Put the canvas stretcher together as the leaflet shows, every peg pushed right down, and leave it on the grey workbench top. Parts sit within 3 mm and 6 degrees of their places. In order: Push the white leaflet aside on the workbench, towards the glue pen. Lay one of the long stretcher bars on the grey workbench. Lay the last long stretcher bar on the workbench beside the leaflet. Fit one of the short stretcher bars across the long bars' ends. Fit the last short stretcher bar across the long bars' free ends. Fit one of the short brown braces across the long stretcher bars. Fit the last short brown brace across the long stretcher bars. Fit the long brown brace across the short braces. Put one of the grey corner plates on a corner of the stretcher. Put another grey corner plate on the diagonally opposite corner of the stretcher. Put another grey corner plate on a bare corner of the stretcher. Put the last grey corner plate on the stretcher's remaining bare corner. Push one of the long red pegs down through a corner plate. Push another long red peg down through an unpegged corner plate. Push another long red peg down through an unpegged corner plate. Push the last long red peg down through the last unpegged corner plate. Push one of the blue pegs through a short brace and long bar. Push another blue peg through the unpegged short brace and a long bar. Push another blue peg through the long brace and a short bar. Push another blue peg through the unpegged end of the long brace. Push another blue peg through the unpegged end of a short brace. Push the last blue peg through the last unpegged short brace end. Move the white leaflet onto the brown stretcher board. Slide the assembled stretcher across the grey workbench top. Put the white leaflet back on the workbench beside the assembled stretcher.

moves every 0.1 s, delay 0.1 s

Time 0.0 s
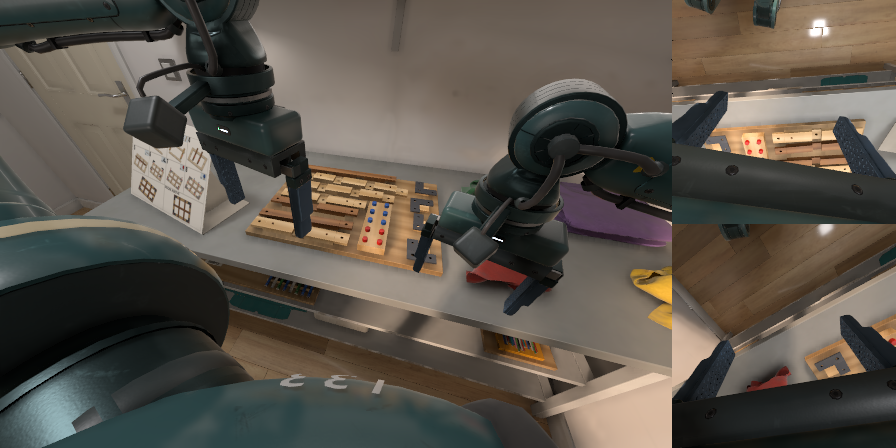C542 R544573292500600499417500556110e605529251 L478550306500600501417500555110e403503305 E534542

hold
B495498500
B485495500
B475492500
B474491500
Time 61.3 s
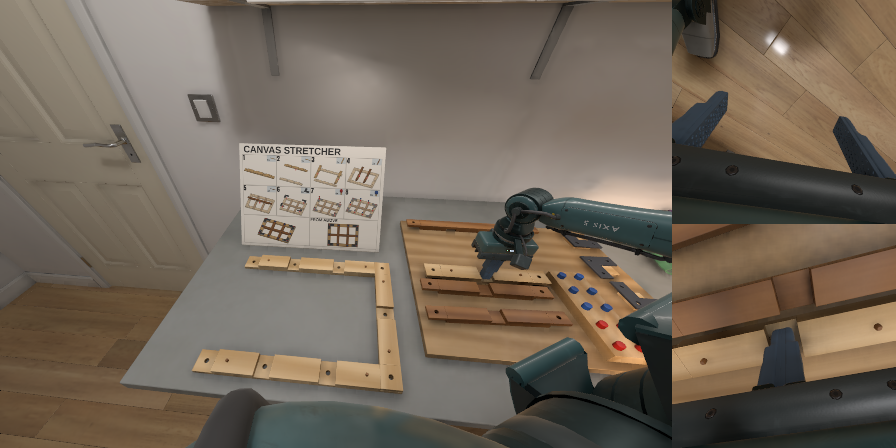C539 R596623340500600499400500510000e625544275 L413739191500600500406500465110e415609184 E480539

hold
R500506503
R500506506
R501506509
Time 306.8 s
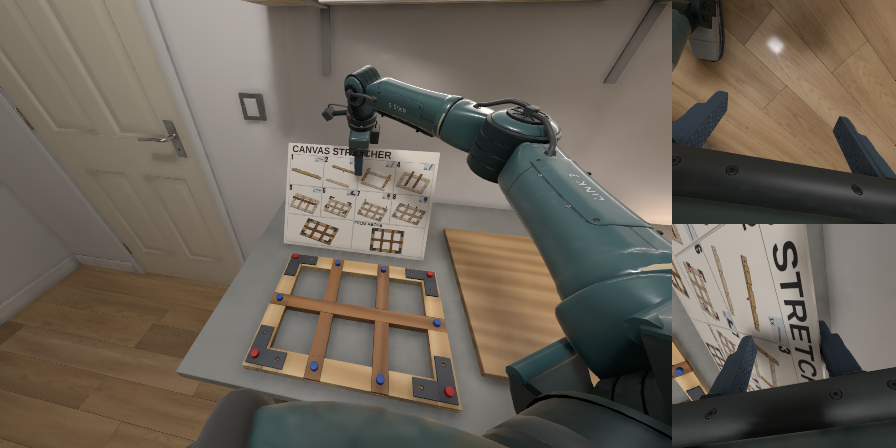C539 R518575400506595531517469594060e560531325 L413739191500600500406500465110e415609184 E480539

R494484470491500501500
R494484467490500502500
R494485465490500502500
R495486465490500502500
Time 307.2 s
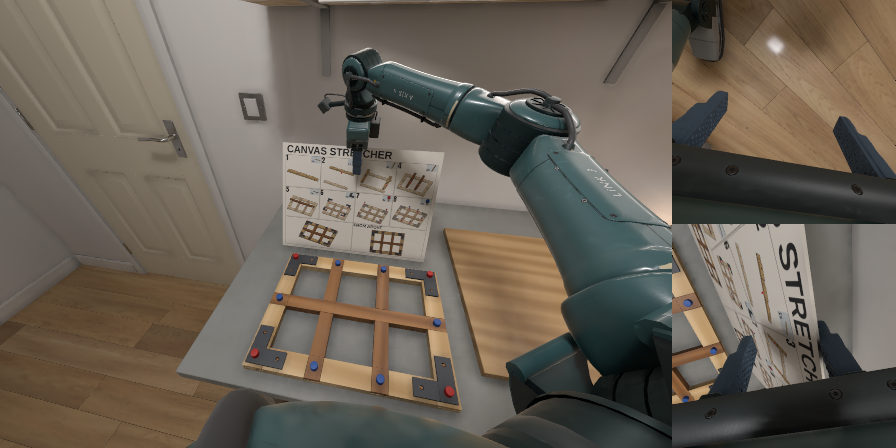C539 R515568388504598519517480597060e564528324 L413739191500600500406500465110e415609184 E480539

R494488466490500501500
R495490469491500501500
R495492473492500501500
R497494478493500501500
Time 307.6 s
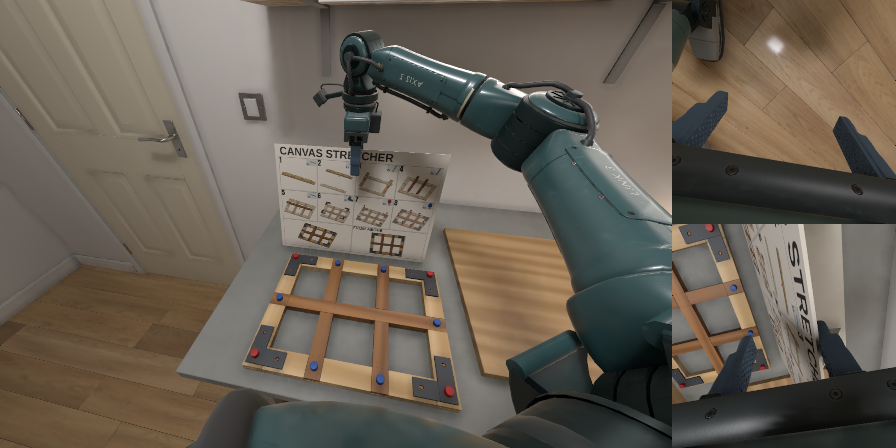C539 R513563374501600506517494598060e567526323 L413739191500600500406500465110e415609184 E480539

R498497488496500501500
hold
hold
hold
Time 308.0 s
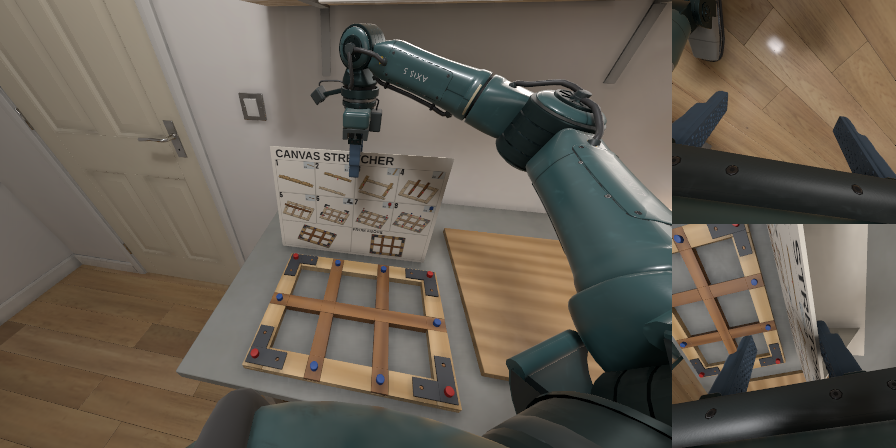C539 R512561368500600500518500598060e568526323 L413739191500600500406500465110e415609184 E480539

hold
hold
R500501500
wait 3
R500500500500500500460
R500500500500500500460
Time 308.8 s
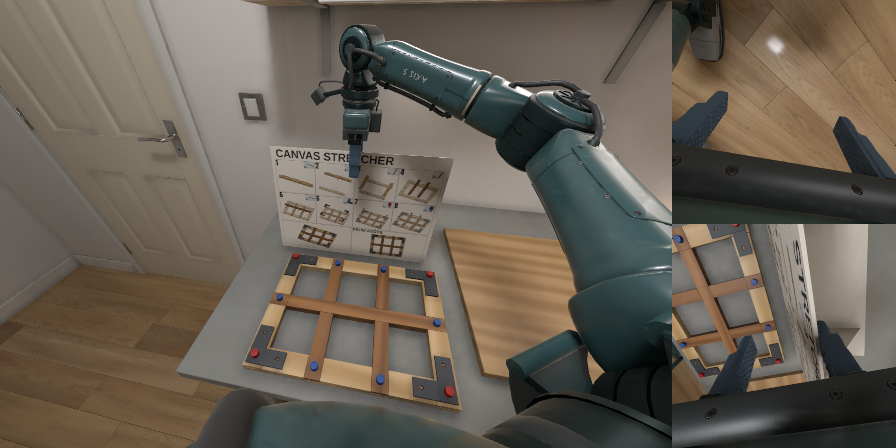C539 R512562368500600499518501598060e568526323 L413739191500600500406500465110e415609184 E480539

R500500499500500500460
R500500499500500500460
R500500500500500500460
R500500500500500500467
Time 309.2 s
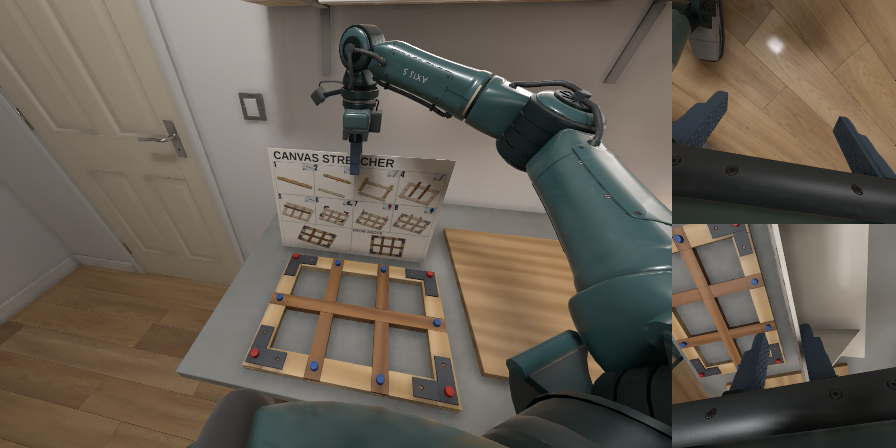C539 R512562368500600499518501598028e568526323 L413739191500600500406500465110e415609184 E480539

R500500500
hold
hold
hold
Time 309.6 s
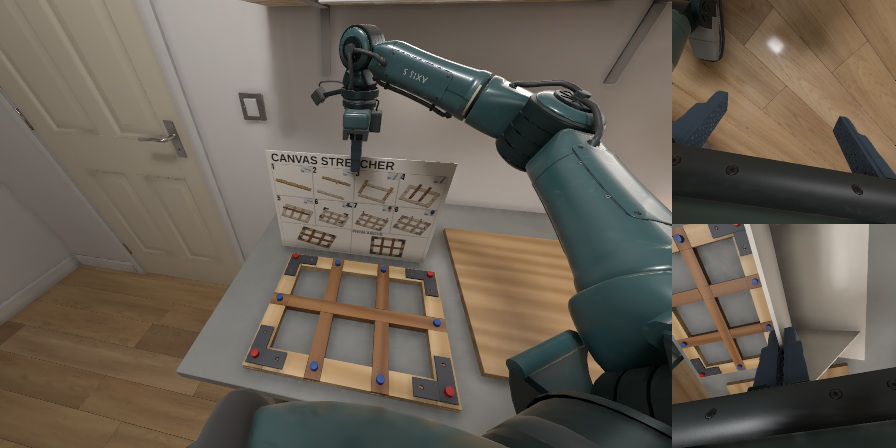C539 R512562368500600499518501598003e568526323 L413739191500600500406500465110e415609184 E480539

R500495501
R500486500e498489498
R500476500e496480496
R499470500e494477495
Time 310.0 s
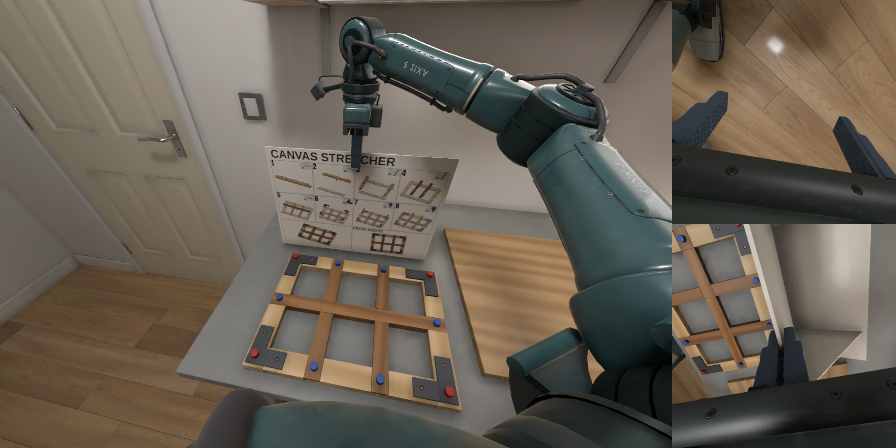C539 R512558368500600499518501598003e567525322 L413739190500600500406500465110e415609184 E480539

R499472500e494477494
R500478500e495482495
R500486500e496490497
R500493500
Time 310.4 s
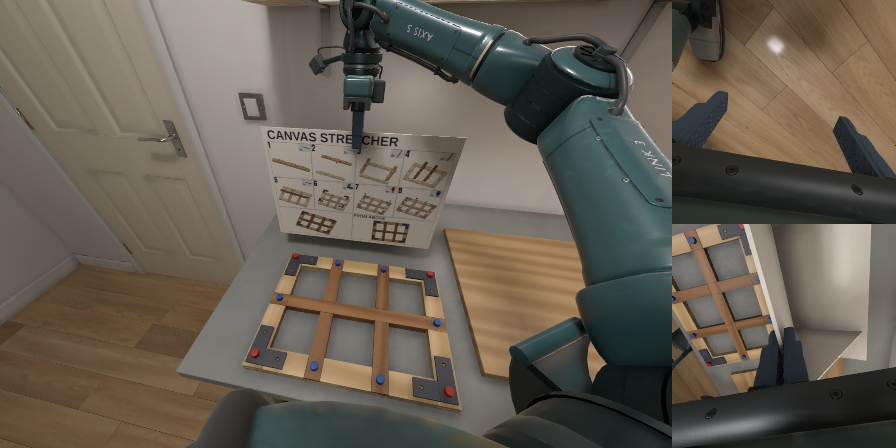C539 R512548368500600499518501598003e565516320 L413739191500600500406500465110e415609184 E480539

hold
hold
hold
B499499495
B499498482
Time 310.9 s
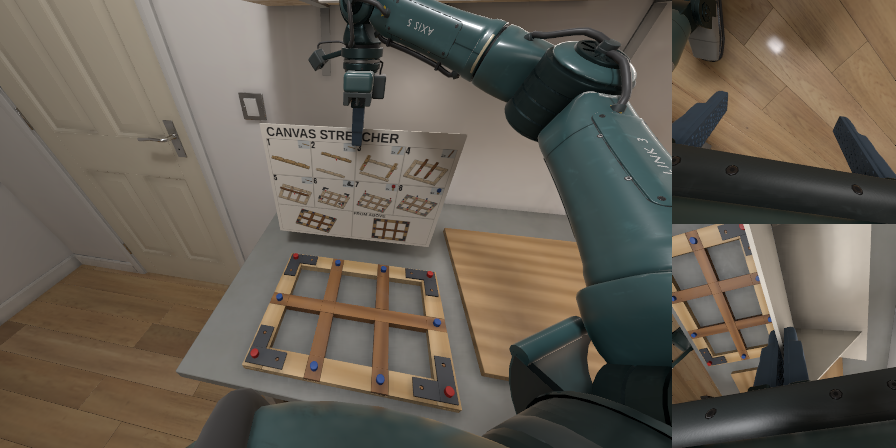C539 R512547368500600499518501598003e564515320 L413739191500600500406500465110e415609184 E480539

B498496464
B497494449
B496492441
B496492441
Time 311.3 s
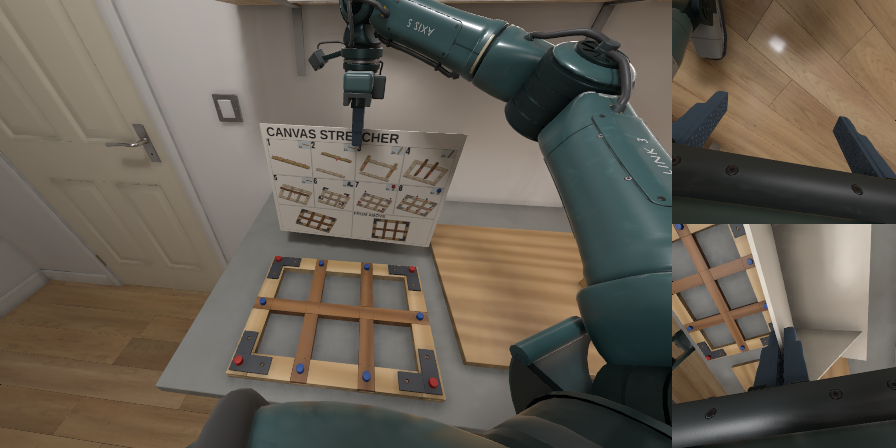C539 R512547368500600499518501598003e565515320 L413739191500600500406500465110e415609184 E480539

B496494447
B497496459
B498497477
hold
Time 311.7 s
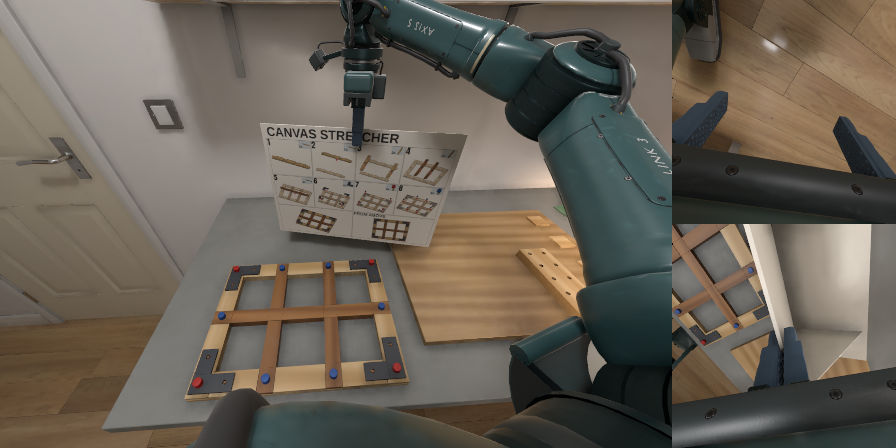C539 R512547368500600499518501598003e564515320 L412739191500600500406500465110e415609184 E480539

hold
hold
hold
hold
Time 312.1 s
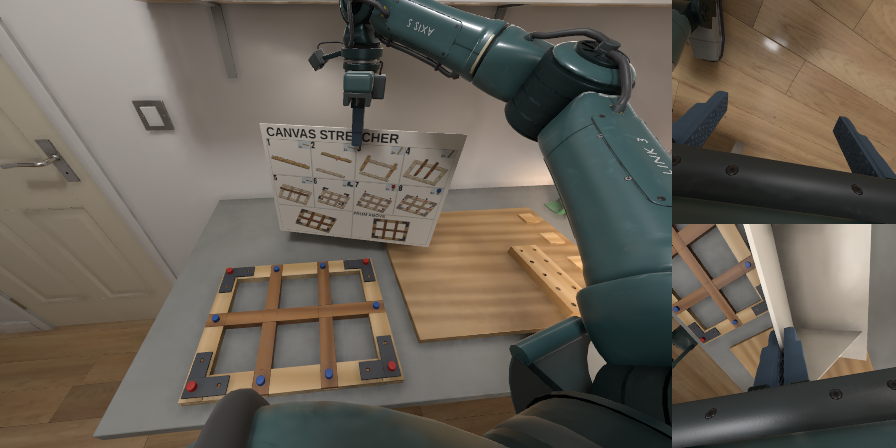C539 R512547368500600499517501598003e565515320 L413739191500600500406500465110e415609184 E480539

R512499499
R525499499e522498494
R538499499e531496491
R543499498e534499489
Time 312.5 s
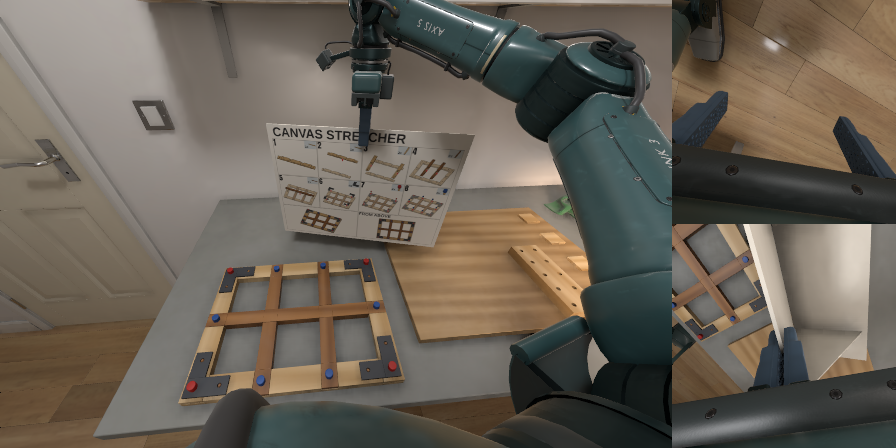C539 R517547368500600499517501598003e569514319 L413739191500600500406500465110e415609183 E480539

R546499498e534503489
R547499498500499500500e533505488
R547499498500493500500
R547499498500487500500
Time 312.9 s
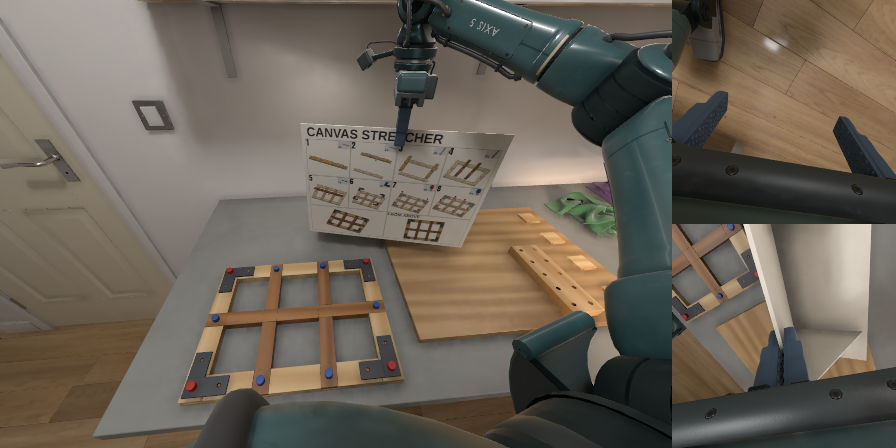C539 R536547367500600499517501599003e584515314 L413739191500600500406500465110e415609183 E480539

R545499498500484500500
R546499499500484499500
R546499498500491500500
R547499498
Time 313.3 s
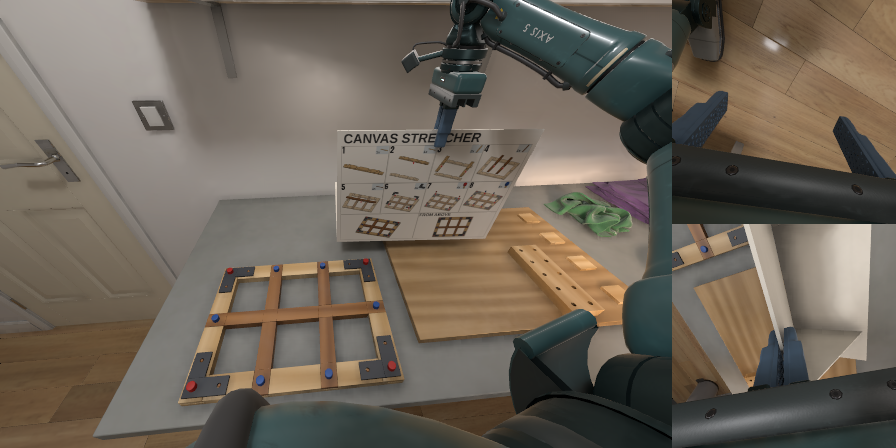C539 R556547366500600499494501600003e595519308 L413739191500600500406500465110e415609184 E480539

R547499498501500500500
R546499499
R543499499
R539499499
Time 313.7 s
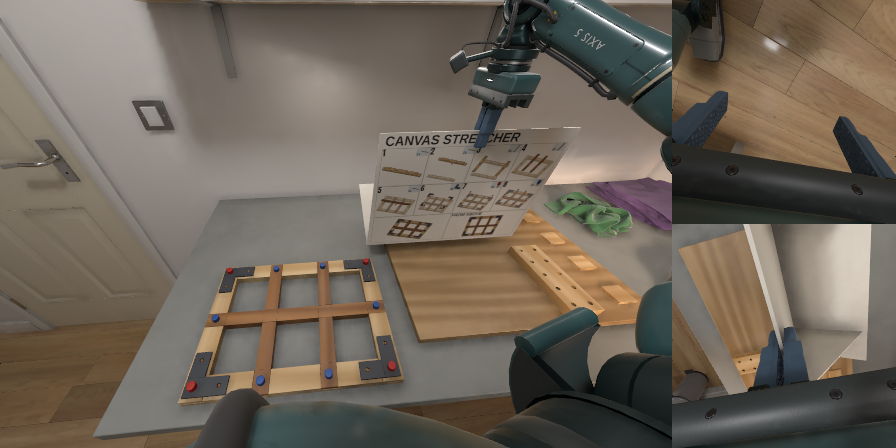C539 R577547365500600500492500600003e604523302 L413739191500600500406500465110e415609184 E480539

R532499499
R523499499
R511499499500500500500
hold
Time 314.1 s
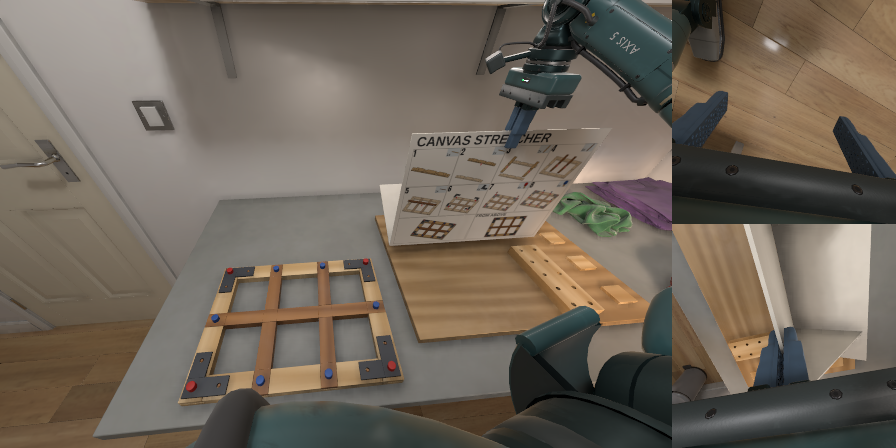C539 R590547365500600499492501600003e608524299 L413739191500600500406500465110e415609184 E480539

hold
hold
hold
R499498500
Re500496499
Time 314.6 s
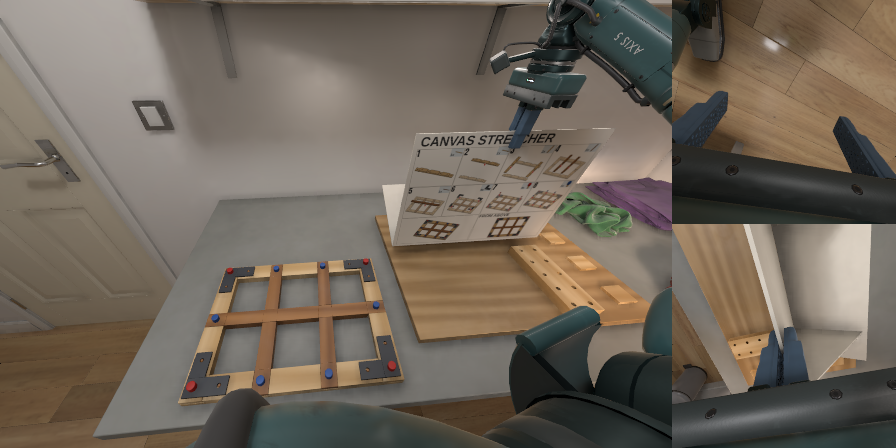C539 R591547364500600499492501600003e608524299 L413739191500600500406500465110e415609184 E480539

R499498500
hold
hold
hold
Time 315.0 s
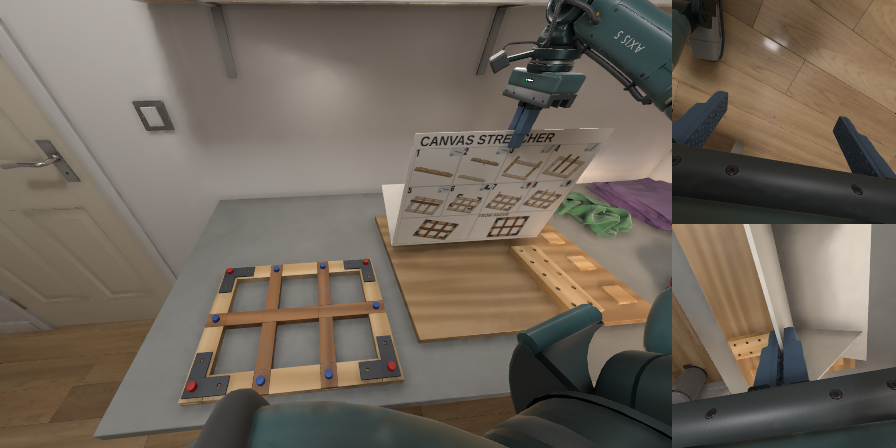C539 R591547364500600499492501600003e608524299 L413739191500600500406500465110e415609184 E480539

R500511500
R500521500
R501524500
R500519500
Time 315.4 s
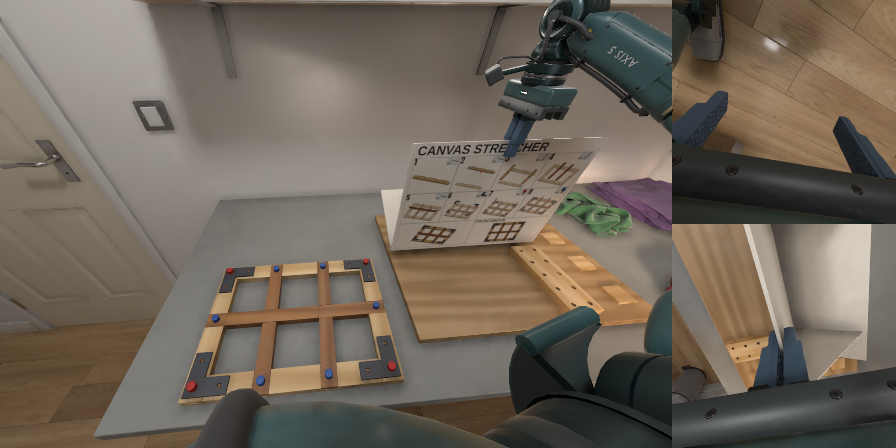C539 R591553364500600499492501600003e609526298 L413739191500600500406500465110e415609184 E480539

R499511500
R500503500
hold
hold
R500501500500500500540
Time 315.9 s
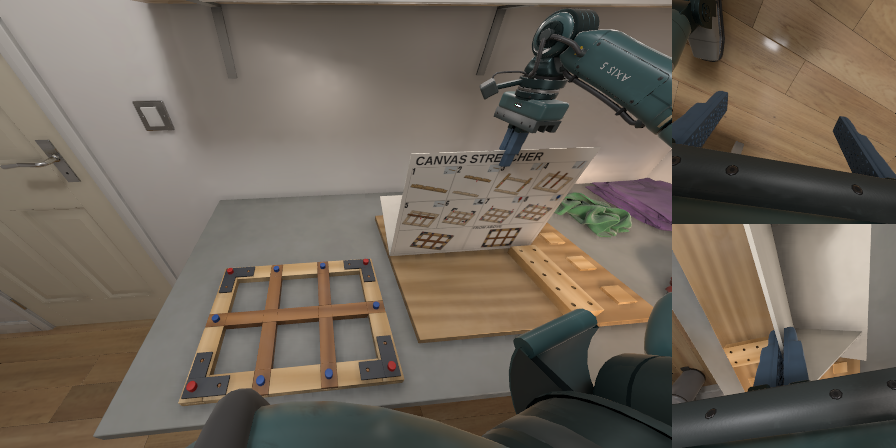C539 R591557365500600499492501600003e611528297 L413739191500600500406500465110e415609184 E480539

R500501500500500500540
R500501500500500500540
R500500500500500500540
R500500500500500500540
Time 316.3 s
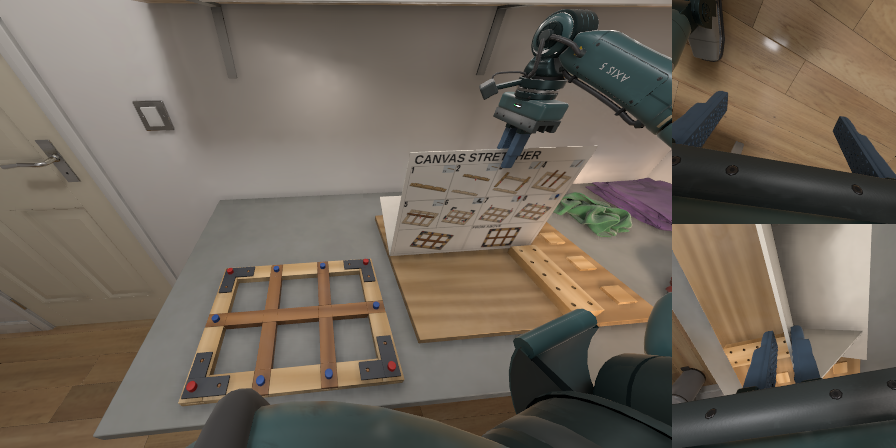C539 R591557365500600499492501600020e610528297 L413739191500600500406500465110e415609184 E480539

hold
hold
hold
hold
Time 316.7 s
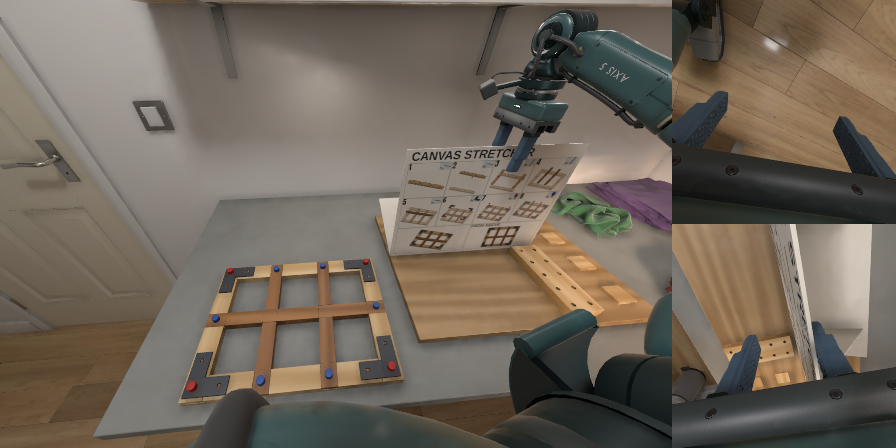C539 R591557365500600499492501600056e610528297 L413739191500600500406500465110e415609184 E480539

hold
R500500501
R500501508502500500500
R499504517504500500500
R498506525506500501500
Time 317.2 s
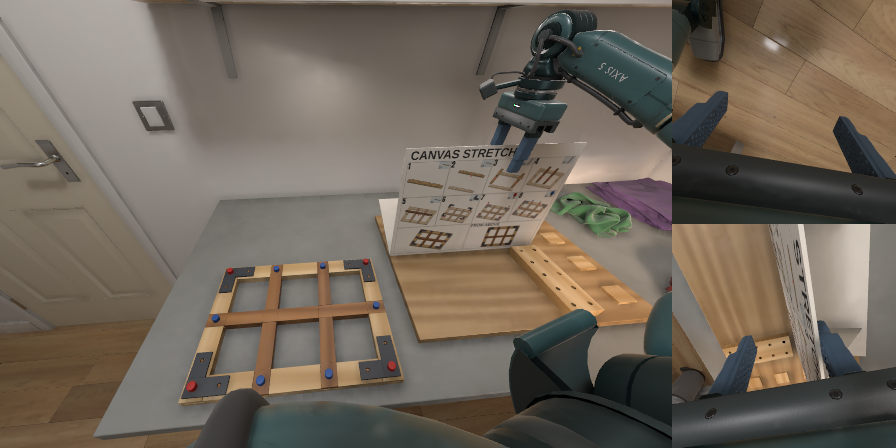C539 R591557366500600500492500600061e610528298 L413739191500600500406500465110e415609184 E480539

R497509530507500501500
R497511532508500500500
R497513534508500500500
R497515534509500501500
